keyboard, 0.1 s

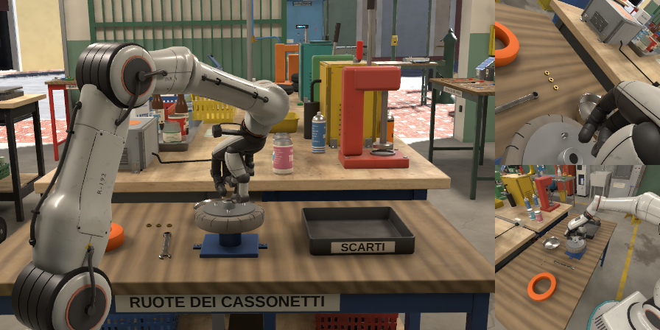R -50 400 1362, -2 100 4, -48 -4 88, 24, tips 23 35 155, 24 98 156, 9 62 106, -14 58 93, -31 55 84. Base. Camera 523, 0 22 97, 100 2 0

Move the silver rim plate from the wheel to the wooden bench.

> f6 x1
